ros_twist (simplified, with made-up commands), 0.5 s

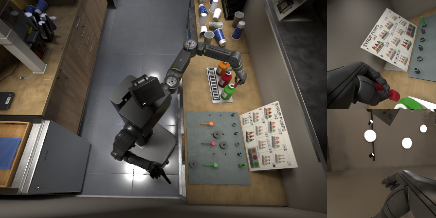R 353 -244 372, 80 -18 57, -57 3 82, 81, tips 13 -10 103, 18 89 104, 3 90 105, -11 90 102, -24 88 86. L 402 568 249, 1 1 -100, -100 5 -1, 1, tips 13 -33 104, 21 -43 105, 5 -50 106, -9 -36 47, -18 -35 43. Base. Camera 381 -273 1275, -25 33 -91, 81 58 -1

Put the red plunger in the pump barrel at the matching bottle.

right_twist: {linear: {x: -0.001, y: 0.000, z: 0.000}, angular: {x: 0.00, y: 0.00, z: 0.00}}
right_gripper: {position: 0.081}
right_thumb: {thumb_x: 0.000, thumb_y: 0.000, thumb_z: 0.000}
right_index: {index_x: 0.000, index_y: 0.000, index_z: 0.000}
right_middle: {middle_x: 0.000, middle_y: 0.000, middle_z: 0.000}
right_ring: {ring_x: 0.000, ring_y: 0.000, ring_z: 0.000}
right_little: {little_x: 0.000, little_y: 0.000, little_z: 0.000}
left_twist: {linear: {x: -0.139, y: 0.171, z: -0.023}, angular: {x: 0.00, y: 0.00, z: -0.07}}
left_gripper: {position: 0.000}
left_thumb: {thumb_x: 0.000, thumb_y: 0.000, thumb_z: 0.000}
left_index: {index_x: 0.000, index_y: 0.000, index_z: 0.000}
left_middle: {middle_x: 0.000, middle_y: 0.000, middle_z: 0.000}
left_ring: {ring_x: 0.000, ring_y: 0.000, ring_z: 0.000}
left_little: {little_x: 0.000, little_y: 0.000, little_z: 0.000}
cmd_vel: {linear: {x: 0.000, y: 0.000}, angular: {z: 0.000}}
